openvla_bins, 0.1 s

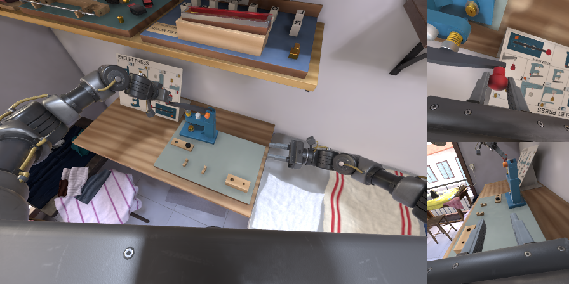R 248 37 730, -94 -15 31, 30 -80 52, 45. L -219 -203 785, 18 -7 98, -95 -25 16, 32. Base. Head 2 57. Camera 1600, 0 -54 -84

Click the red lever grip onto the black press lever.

128 128 128 128 128 128 105 128 127 127 128 128 128 52 128 128 128 128 128
